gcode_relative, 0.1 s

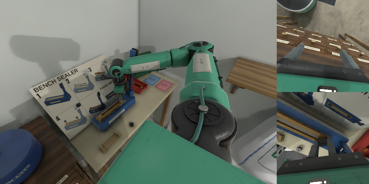R 482 -453 86, -1 0 -100, 55 -83 0, 24. L 396 420 149, 0 0 -100, 0 100 0, 110. Base. Head -56 43. Camera 109 -69 628, 40 -61 -68, -83 -56 1

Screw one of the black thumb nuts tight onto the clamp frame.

T1 G91 G1 X0.1 Y0.0 Z0.0 A0.2 B0.5 C3.7 S39.0
